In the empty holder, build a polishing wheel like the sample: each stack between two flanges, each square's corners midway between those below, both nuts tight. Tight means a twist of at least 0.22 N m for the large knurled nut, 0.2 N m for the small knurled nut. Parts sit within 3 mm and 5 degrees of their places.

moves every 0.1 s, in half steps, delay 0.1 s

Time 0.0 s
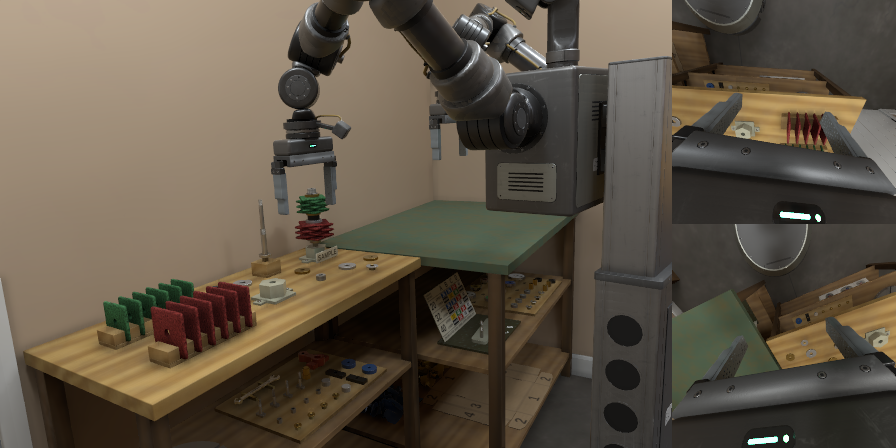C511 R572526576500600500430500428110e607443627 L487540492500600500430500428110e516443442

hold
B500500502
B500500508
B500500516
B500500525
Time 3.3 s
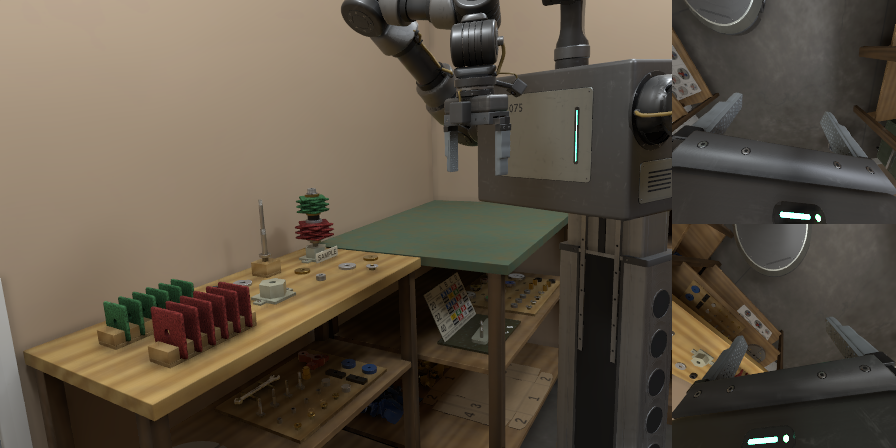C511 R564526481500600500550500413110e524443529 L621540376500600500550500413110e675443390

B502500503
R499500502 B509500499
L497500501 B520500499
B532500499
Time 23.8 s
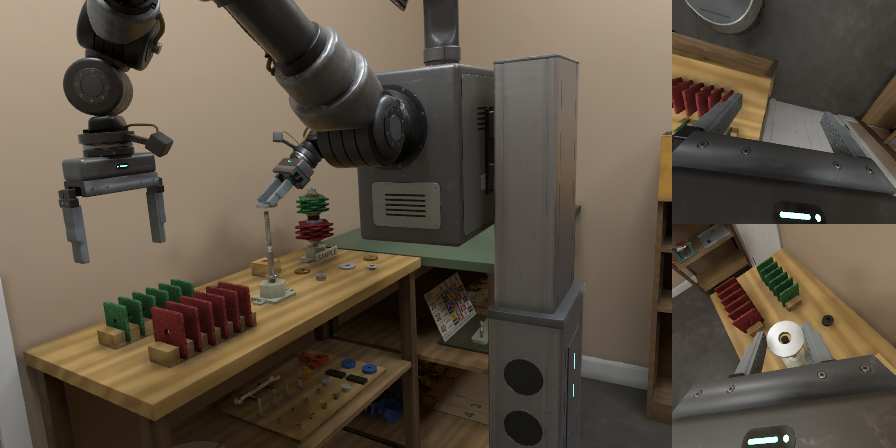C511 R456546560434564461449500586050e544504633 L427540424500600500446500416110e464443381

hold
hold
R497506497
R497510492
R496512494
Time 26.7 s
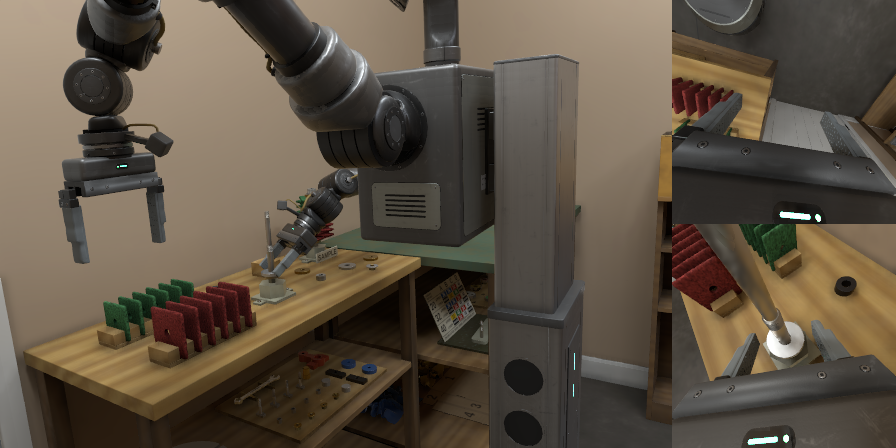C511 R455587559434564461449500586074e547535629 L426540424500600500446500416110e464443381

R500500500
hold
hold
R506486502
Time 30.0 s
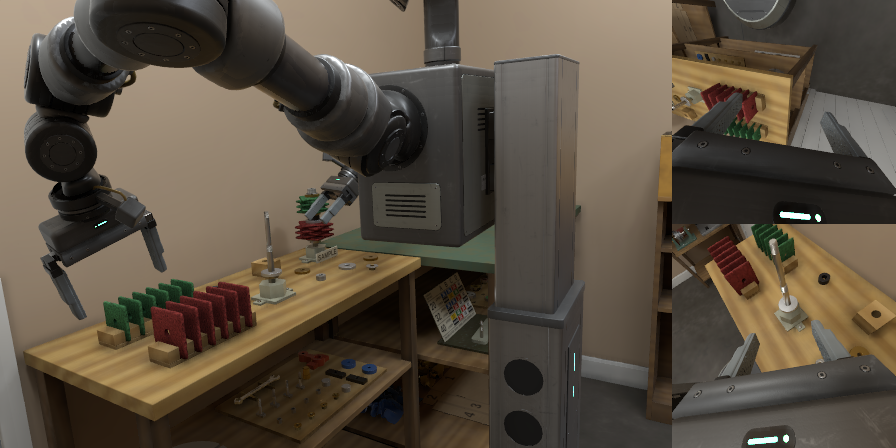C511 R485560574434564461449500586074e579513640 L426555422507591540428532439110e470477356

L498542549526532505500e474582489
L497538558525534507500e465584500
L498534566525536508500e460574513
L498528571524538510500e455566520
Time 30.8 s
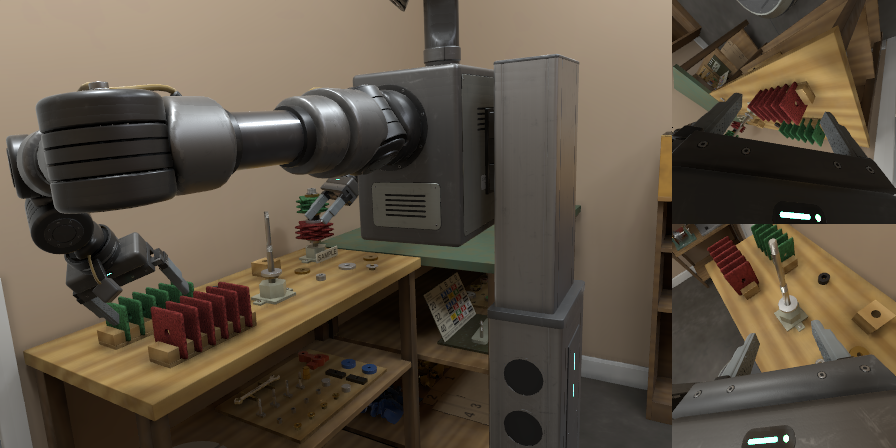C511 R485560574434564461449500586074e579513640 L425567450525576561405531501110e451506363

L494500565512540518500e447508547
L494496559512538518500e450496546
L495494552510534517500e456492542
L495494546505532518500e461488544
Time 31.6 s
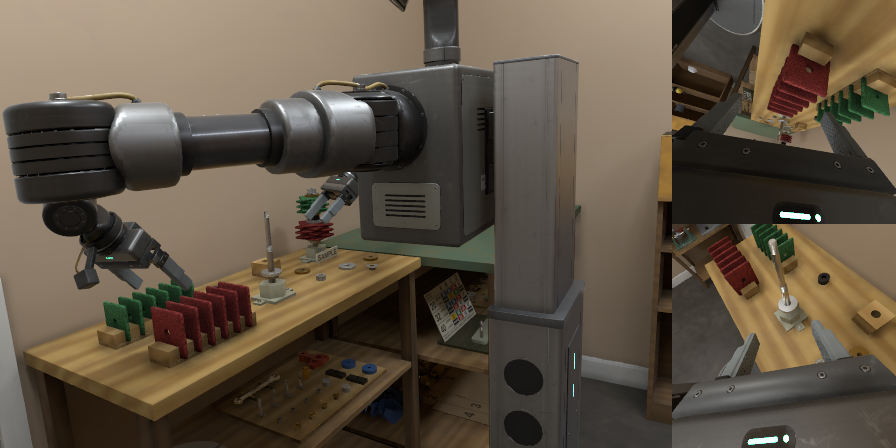C511 R485560574434564461449500586074e579513640 L422566469535577554412507547110e435503380

L496492515500514511500e486484522
L495494511501510507500e490488513
L496496505500506504500e493492506
L499498502
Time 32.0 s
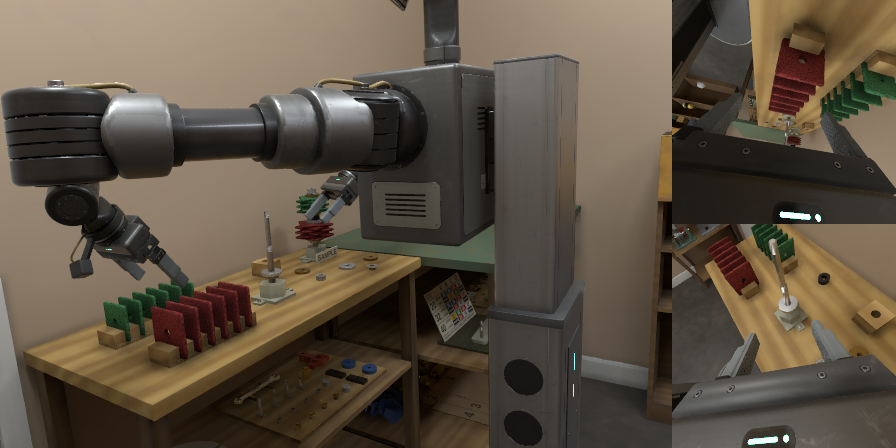C511 R485560574434564461449500586074e579513640 L421564472535579551417500556110e432500385

L500500500500502500500
hold
hold
L500502500
L495514502
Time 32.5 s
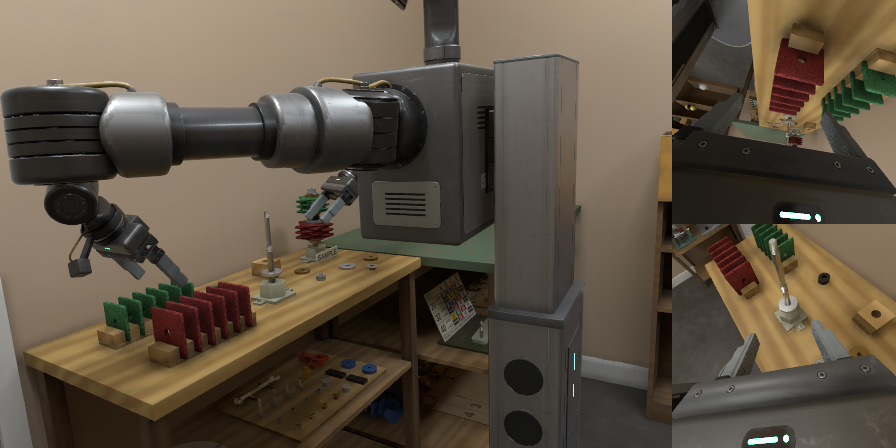C511 R485560574434564461449500586074e579513640 L421564473535579550418500557110e432500385

L489530504
L481552505
L476568505
L482560505
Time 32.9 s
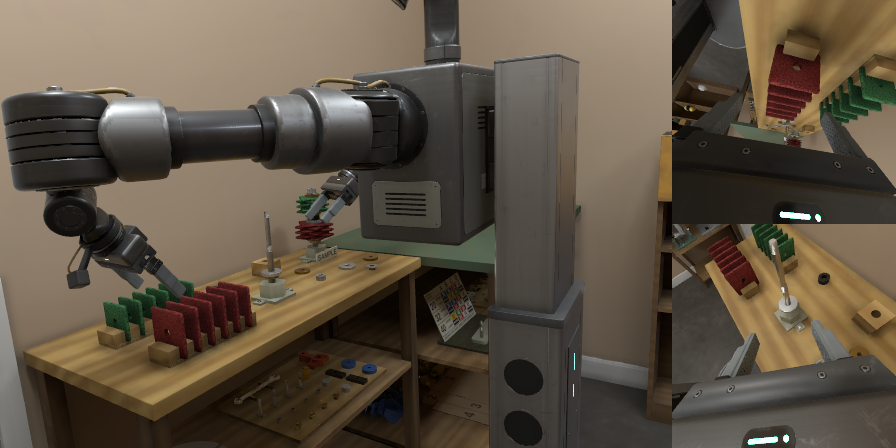C511 R485560574434564461449500586074e579513640 L418571473535579550418500557110e430502388

L493544506
L499526506
L503514503
hold
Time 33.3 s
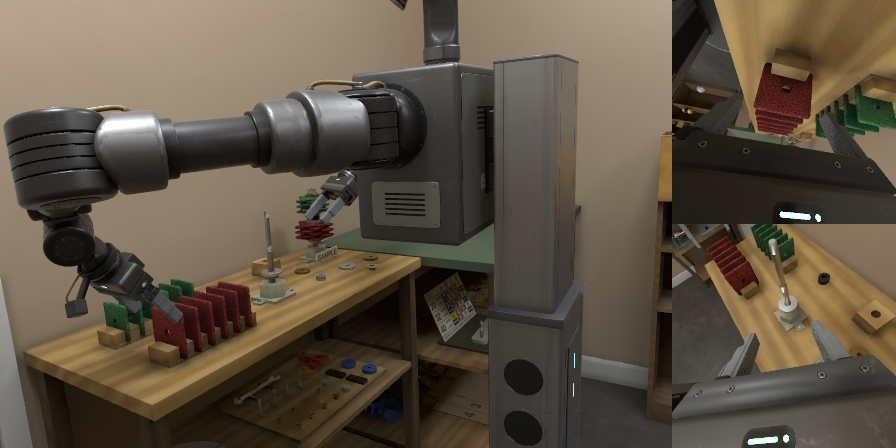C511 R485560574434564461449500586074e579513640 L416581475535579550418500557110e428506391

hold
hold
L505526509
L511550516
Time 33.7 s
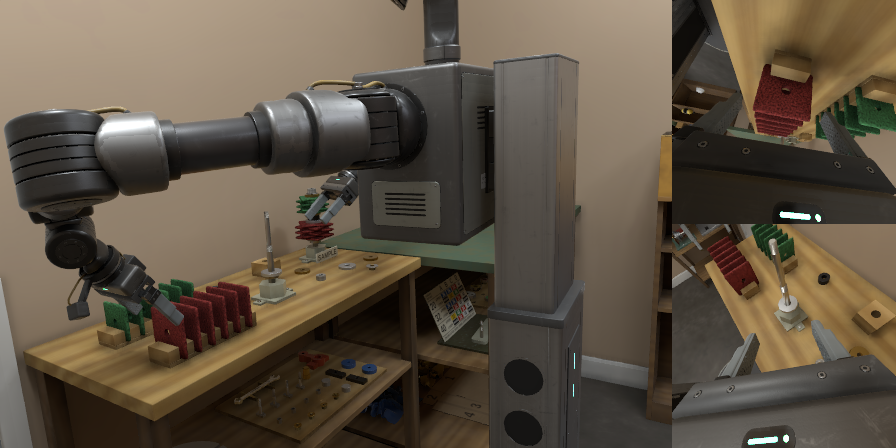C511 R485560574434564461449500586074e579513640 L416582475535579551418500557110e428506391

L509550515e493516517
L507536509
L504522506
L503512503500500500475
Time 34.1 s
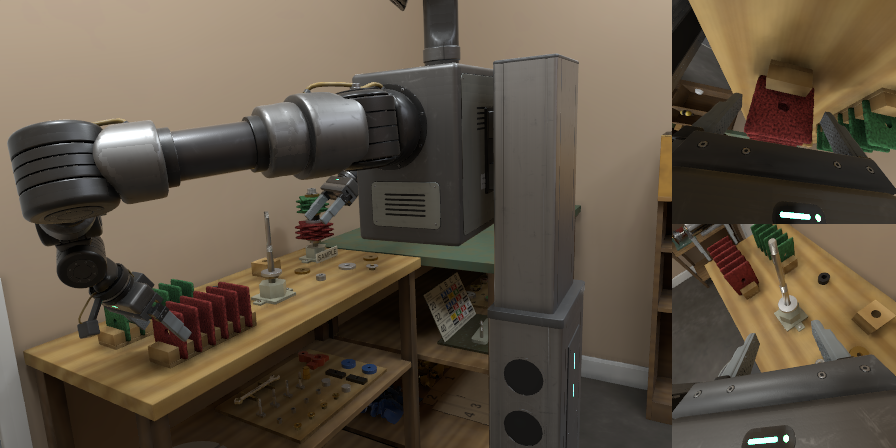C511 R485560574434564461449500586074e579513640 L418591478535579550418500557110e427510394

L501506503
hold
L500502500
hold
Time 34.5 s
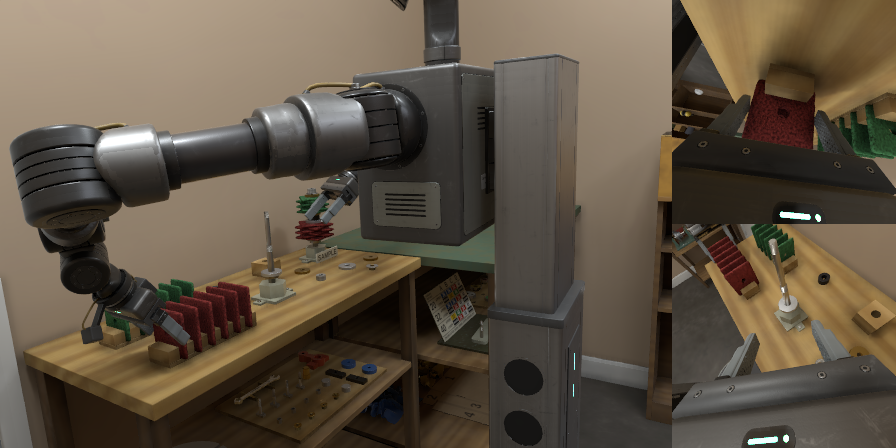C511 R485560574434564461449500586074e579513640 L418593478535579550418500557087e426511395

hold
hold
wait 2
L500486500
L500468500
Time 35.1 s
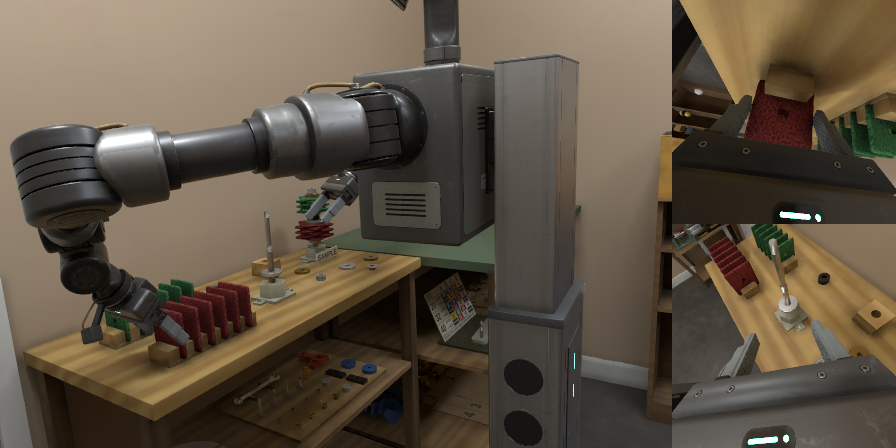C511 R485560574434564461449500586074e579513640 L418593478535579551418500557085e426511395

L500434500
L504408502503504503500
L506390511513524514500
L510384522523544527500
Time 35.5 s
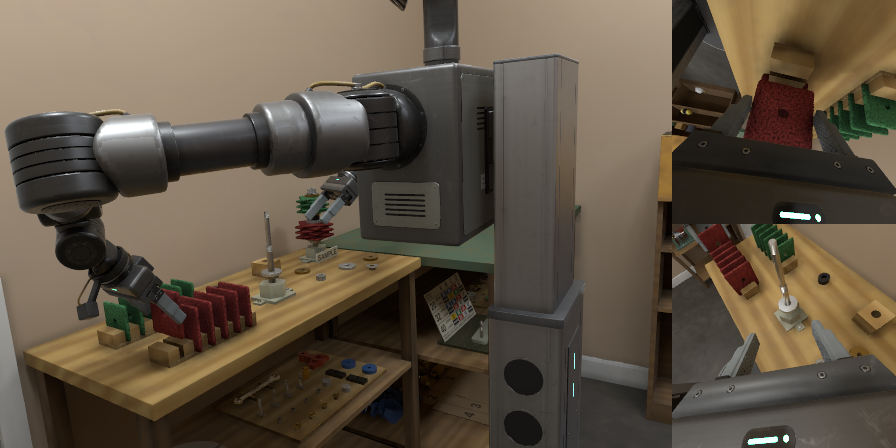C511 R485560574434564461449500586074e579513640 L418580478535579551418499558086e428506392

L515390537533560536500e499454508
L521400548538568543500e496454514
L526412561541570546500
L530420572541572546500
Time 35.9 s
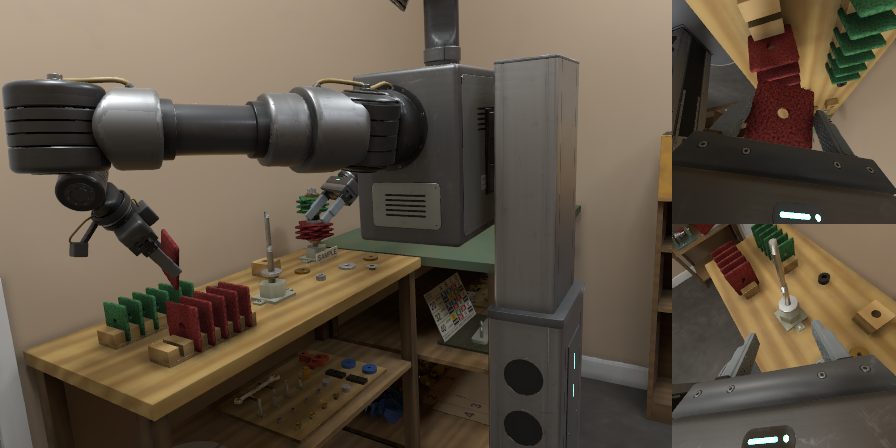C511 R485560574434564461449500586074e579513640 L422554487536576554460460582086e427494394

L535432580540570548500
L536442587542568549500
L540454594544568549500
L542462594544566549500
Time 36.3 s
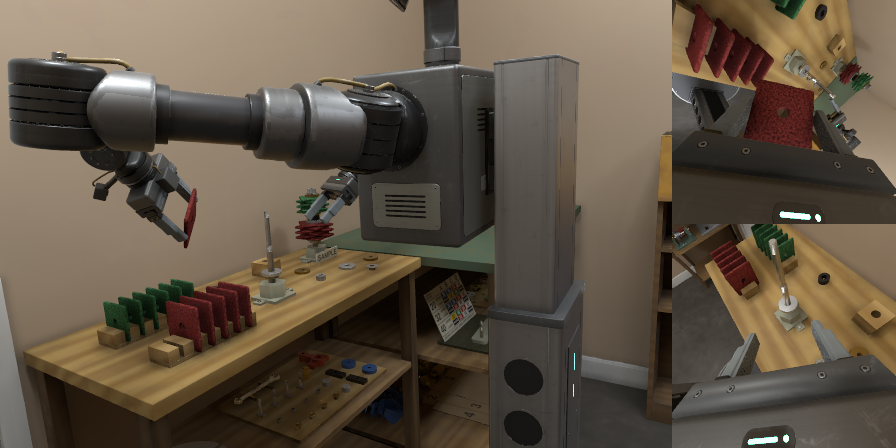C511 R485560574434564461449500586074e579513640 L430540505539572557523432570086e423489406

L543470597545566552500e483482571
L542478599545564552500e485482576
L544486600545562552500e487486577
L546494600546562555500
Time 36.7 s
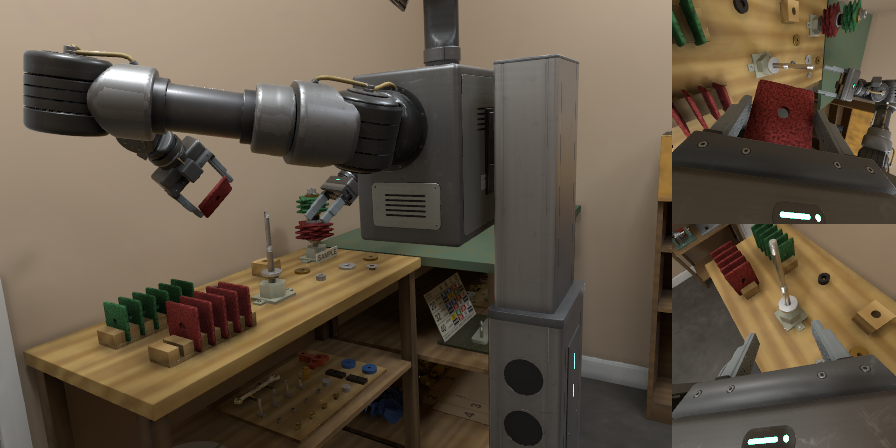C511 R485560574434564461449500586074e579513640 L438535524540569560569434529085e420486418

L545504598546560555500
L544514595546560555500
L543526592544556554500
L542534585540550548500
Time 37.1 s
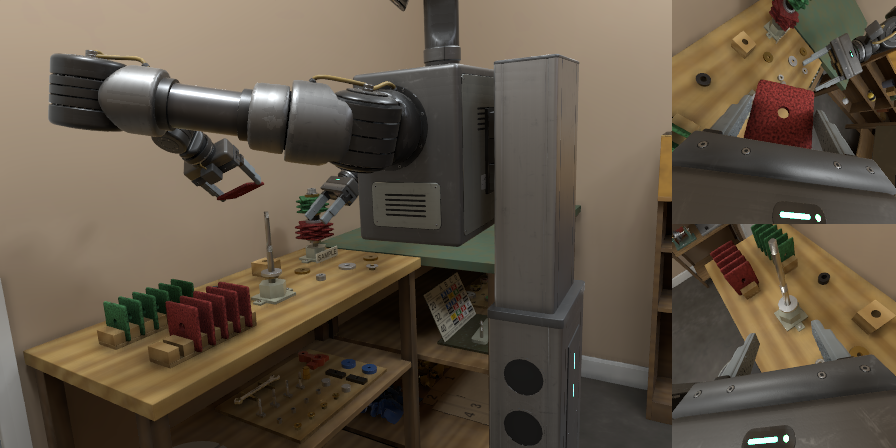C511 R485560574434564461449500586074e579513640 L449536548542564564591474467086e418486442

L533540560528532532500
L522540535514514517500
L512532514e502512520
L505520504502500501500
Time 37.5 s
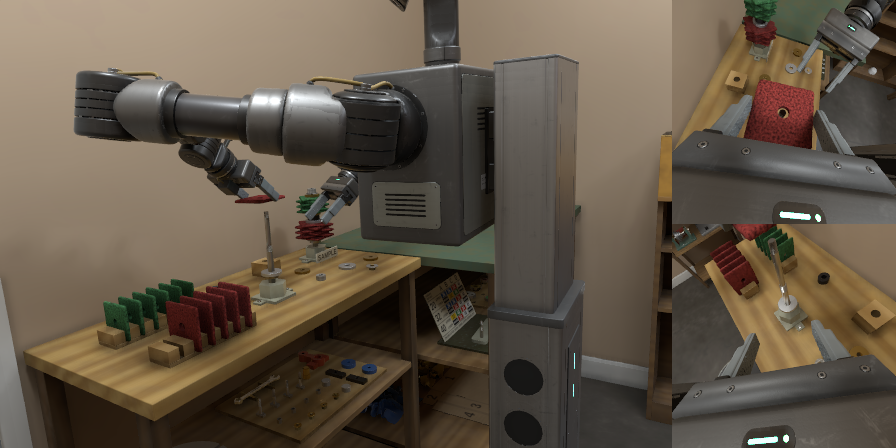C511 R485560574434564461449500586074e579513640 L455543559543562566584499446086e418490450

L504514502
L502508501
hold
hold
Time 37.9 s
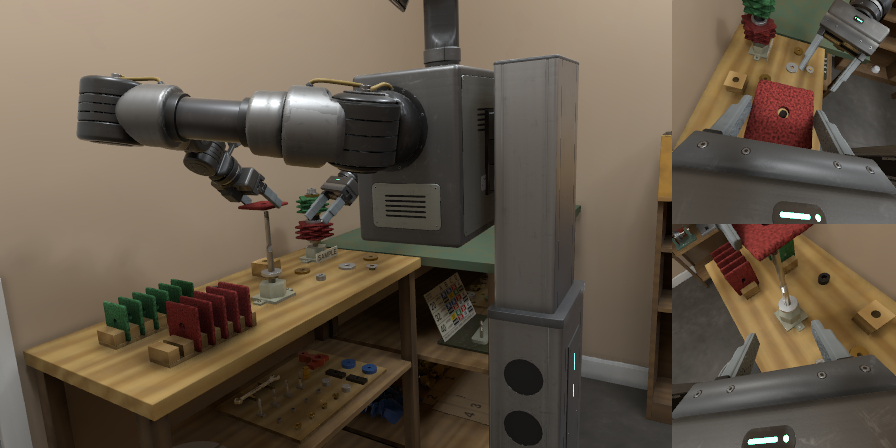C511 R485560574434564461449500586074e579513640 L456546560543562566584500446086e418491452

hold
L506506502
L510512507
L508514506
L501510503
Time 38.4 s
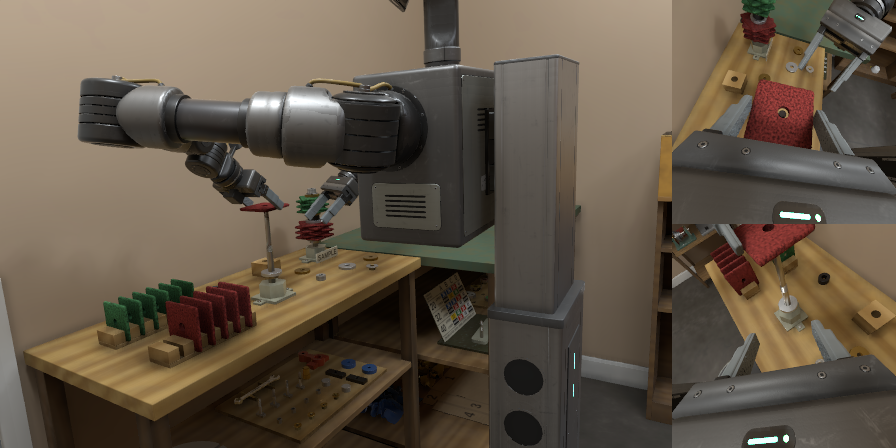C511 R485560574434564461449500586074e579513640 L458548561543562566584500446086e418493453

L500510500
L501512498
L501516498
L500522500
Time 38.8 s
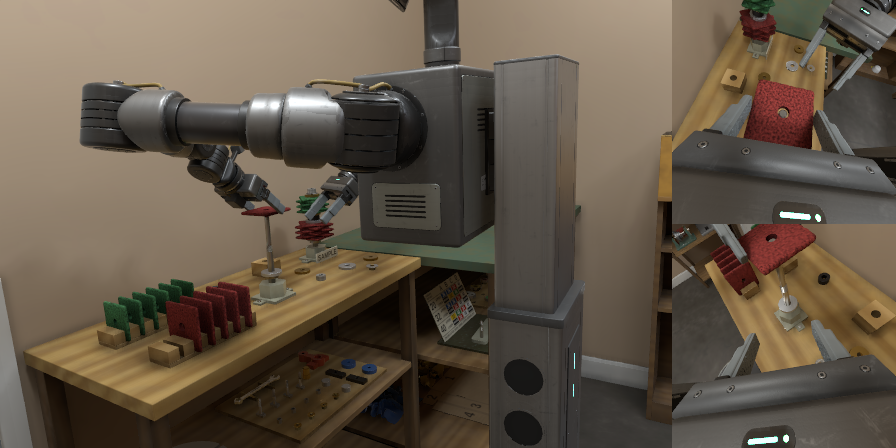C511 R485560574434564461449500586074e579513640 L458550561542562566584500446086e418494453

L500532500
L500542500
L500556500
L500566500
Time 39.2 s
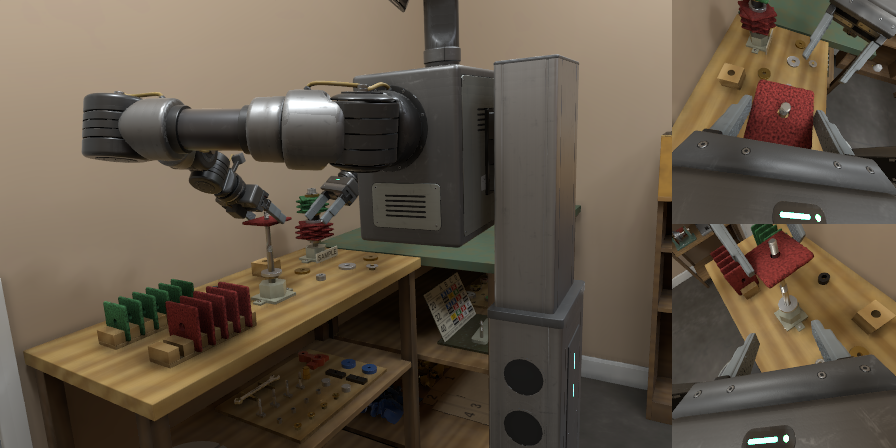C511 R485560574434564461449500586074e579513640 L458558561543562566584500446086e418501454

L500558500
L500542500
L500532500
L501530498
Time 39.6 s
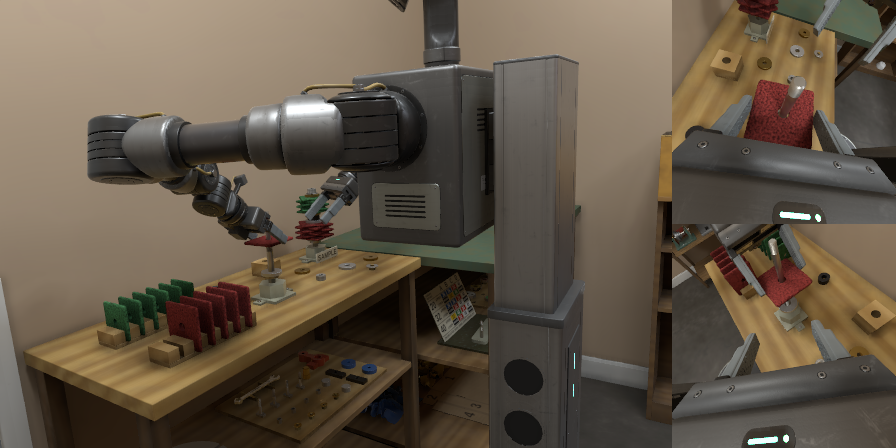C511 R485560574434564461449500586074e579513640 L458569561543561566584500446086e418507455

L501542498
L500554500
L498554499e505530509
L500544500e504520506
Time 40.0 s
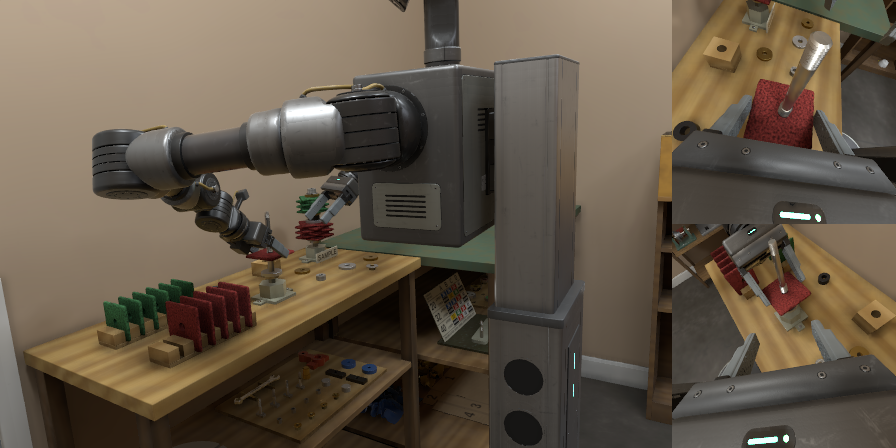C511 R485560574434564461449500586074e579513640 L458580561543562566584500446086e419514457

L500530500
L501518498500500500524
L500510500
L500508500
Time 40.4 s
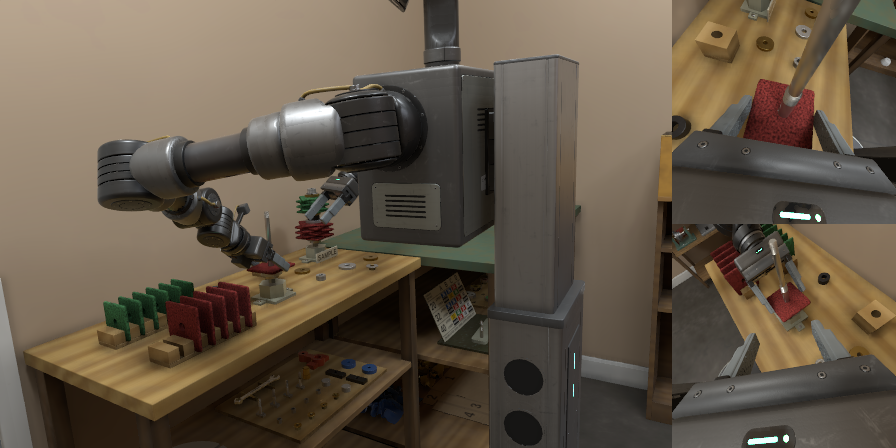C511 R485560574434564461449500586074e579513640 L458585561543562566584500446086e419517457

hold
hold
hold
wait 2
L498486495
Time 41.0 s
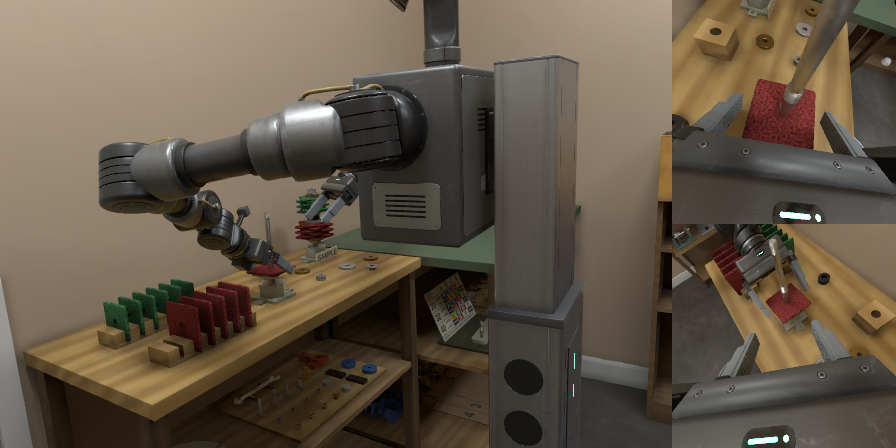C511 R485560574434564461449500586074e579513640 L458586561543562566584500446110e420517458

L493468486497496497500
L483444469486482483500
L474426450473466467500
L466428433461452453500
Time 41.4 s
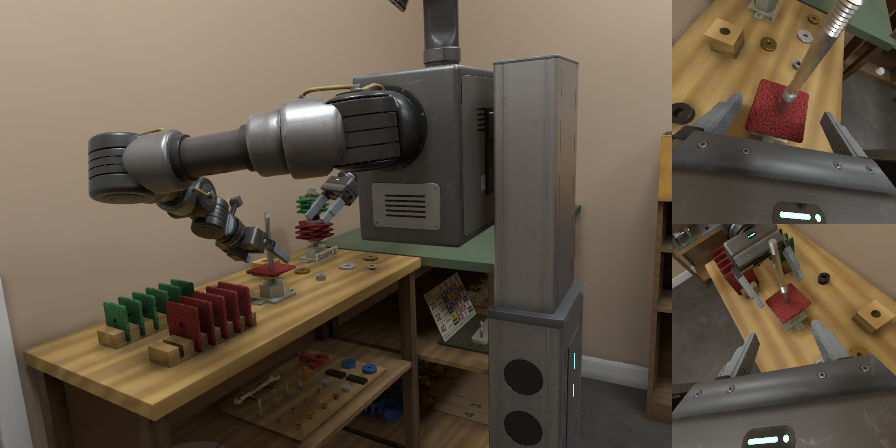C511 R485560574434564461449500586074e579513640 L455578556542563566588488455110e418513453

L461440424456444444500
L458450416454438441500
L455458411452436440500e500468415
L455466407453434443500e505470413
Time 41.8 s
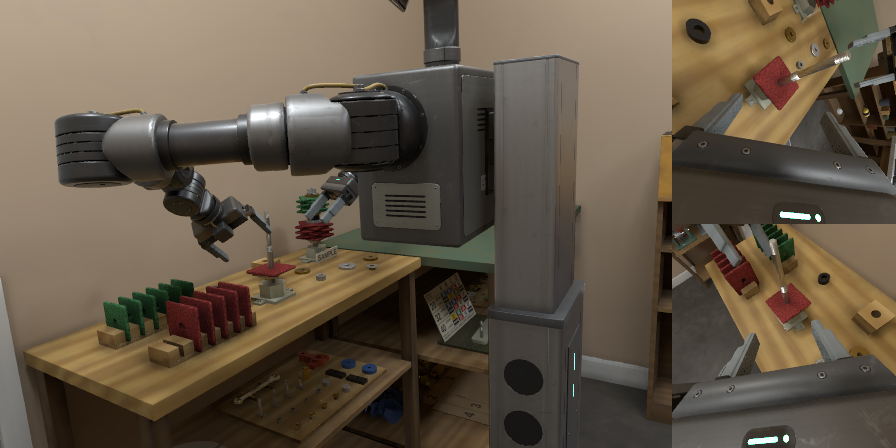C511 R485560574434564461449500586074e579513640 L446565539541566563583445505110e416505436

L456472405452434445500e510478417
L455480402452432445500e512484416
L453486401454432445500e516484418
L453494401456432446500
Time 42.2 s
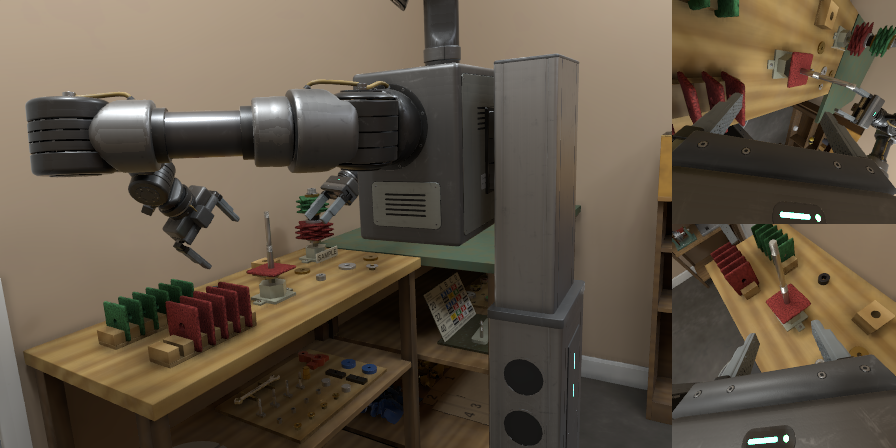C511 R485560574434564461449500586074e579513640 L437560518539571559538429560110e418500417

L455500402455430448500
L455510402455428448500
L456518405457428449500
L460532411456428451500
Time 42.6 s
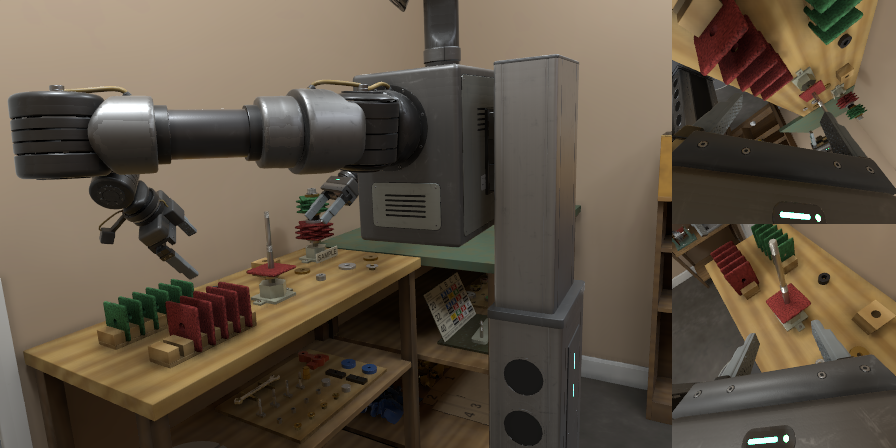C511 R485560574434564461449500586074e579513640 L427560497537575556473451583110e423499401

L465546420458428451500
L476566440462434457500e510520476
L486580461469446467500e503522493
L497566486482468481500
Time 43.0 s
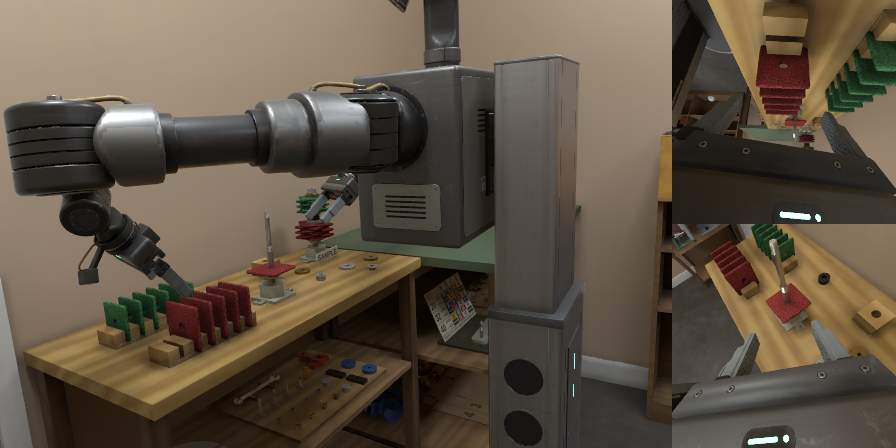C511 R485560574434564461449500586074e579513640 L421572482536578552424492564110e427503393

L504546502492488492500
L507530505
L502516505
L501506503
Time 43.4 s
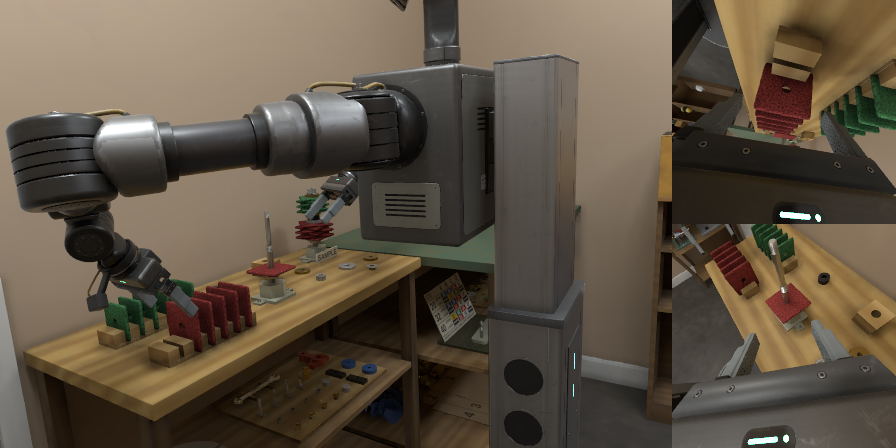C511 R485560574434564461449500586074e579513640 L421581482536579550418501557110e427507394

hold
hold
hold
L504526506
L509550515
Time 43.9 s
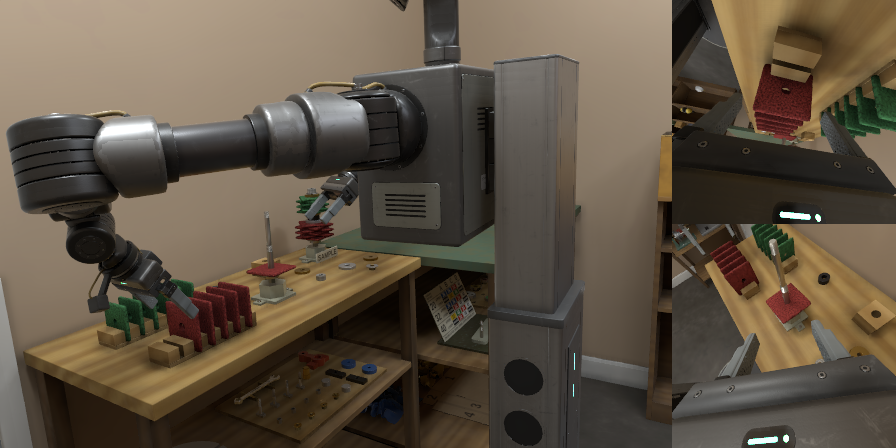C511 R485560574434564461449500586074e579513640 L421582482535579551418500557110e426508395

L509550515
R500500500 L506536511
L504522506
L503512503499500502475
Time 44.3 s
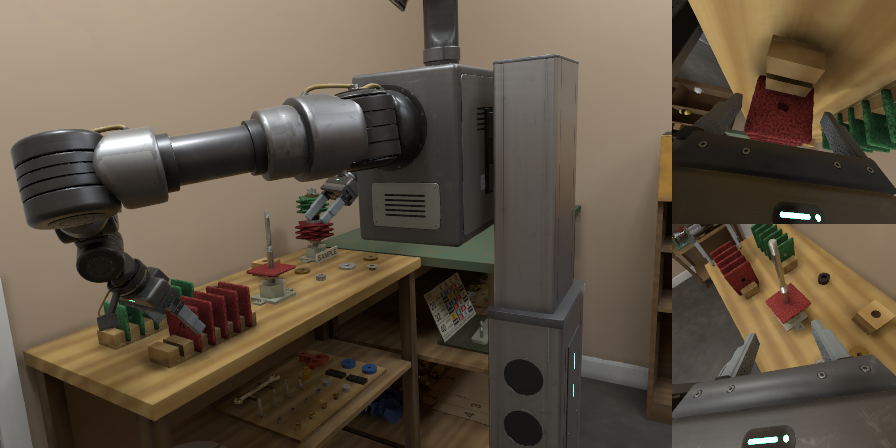C511 R485560574434564461449500586074e579513640 L423591485536579550418500557110e425512397

L504506502
L502504501
hold
hold
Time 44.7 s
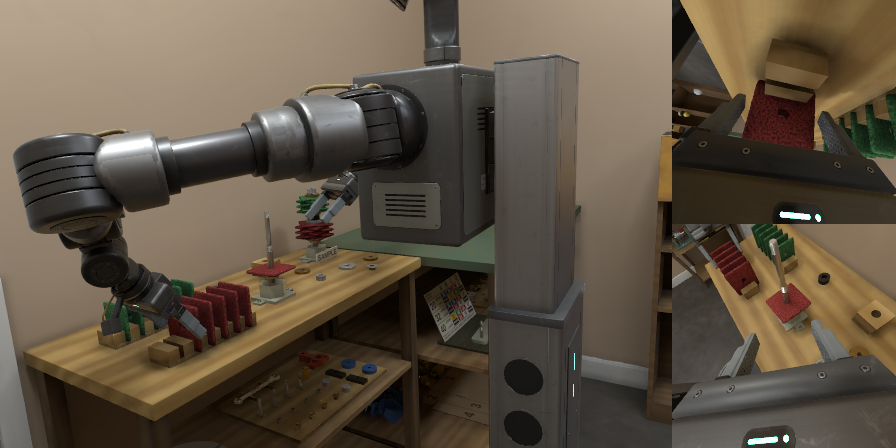C511 R485560574434564461449500586074e579513640 L423593485535579550418500557090e425513398

hold
hold
hold
hold
L500486500
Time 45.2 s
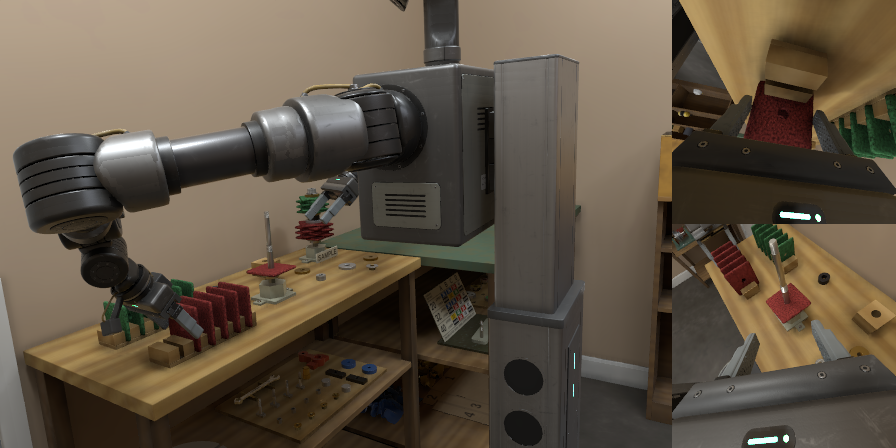C511 R485560574434564461449500586074e579513640 L423593485535579550418500557085e425513398

L500466500
L502434501502500501500
L503408503503504503500e504456485
L504388511512518518500e506448481
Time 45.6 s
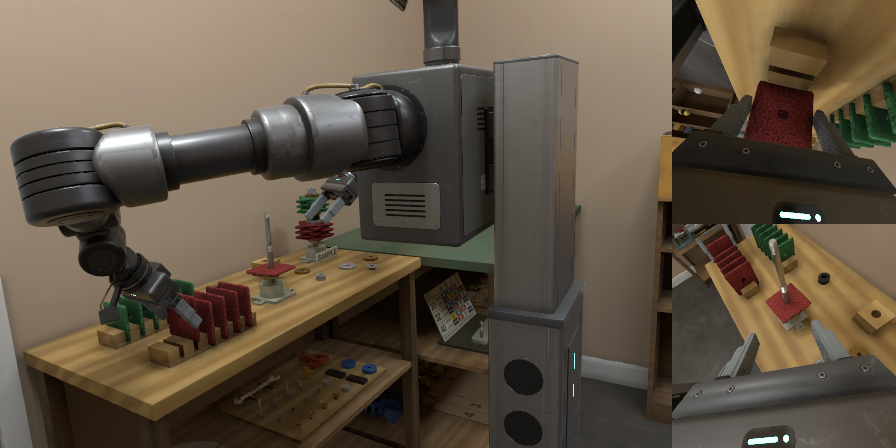C511 R485560574434564461449500586074e579513640 L423586485535579551418500557085e426510396

L508382521523532534500e512452481
L514386534530544548500e509458484
L521394548533552555500
L528406562532556562500
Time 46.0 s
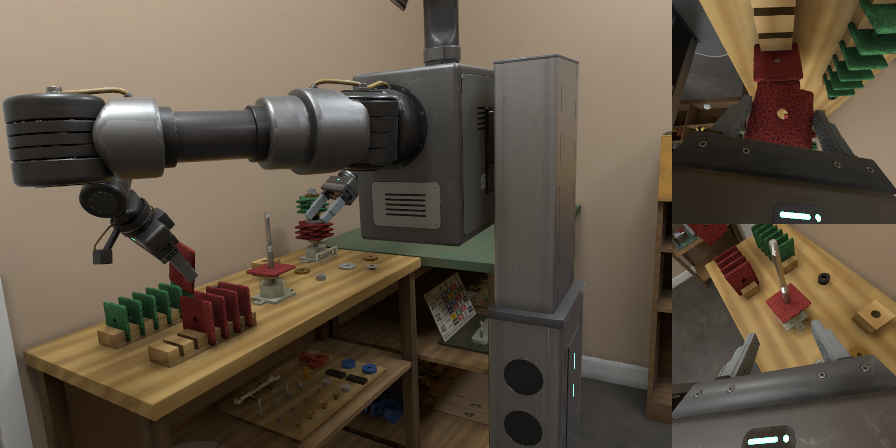C511 R485560574434564461449500586074e579513640 L425558491526578556441467573085e428498392

L535416576531556565500
L542430585526554566500
L545440593524552567500e476462566
L545454598521550568500e475460583
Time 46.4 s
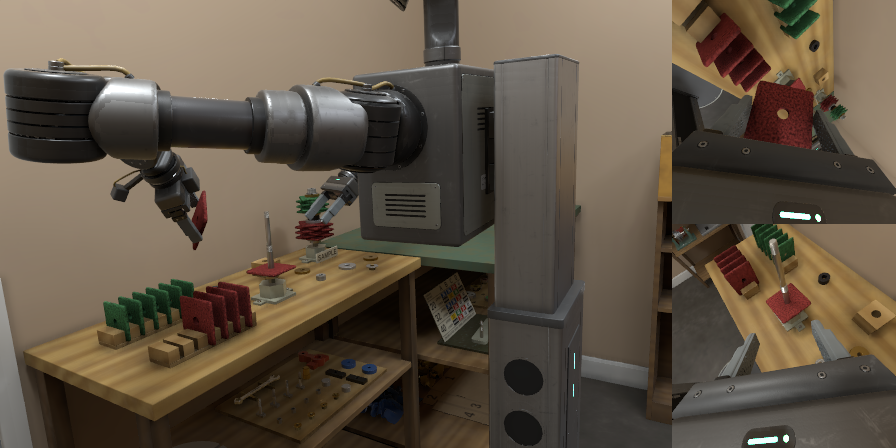C511 R485560574434564461449500586074e579513640 L432543505515576563491437577085e425493399

L549464599518550569500e477464599
L550476602515550572500e479468615
L547486603512548573500e486470624
L549496604510548574500e494476635
